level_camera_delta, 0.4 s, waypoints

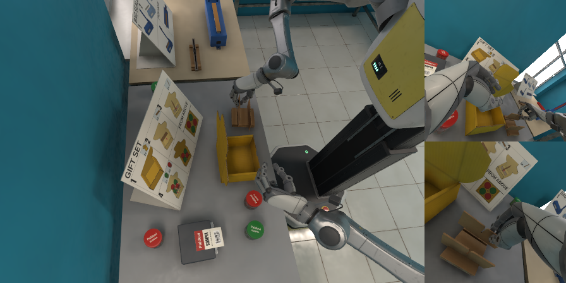R 157 849 632, -6 100 0, -100 -6 -4, 0, tips 17 43 134, 26 58 135, 7 57 135, -11 46 60. L 212 695 273, -12 26 96, 99 0 12, 16, tips 16 -34 134, 26 -66 135, 6 -67 135, -11 -44 71. Base. Camera 1734, 4 89 46, 100 -5 0

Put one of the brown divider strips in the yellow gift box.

R467457476501500499500t501512496i499495498m500494497r500500500 L500500501500500500500t500500500i500500500m500500500r501500500 B500500499
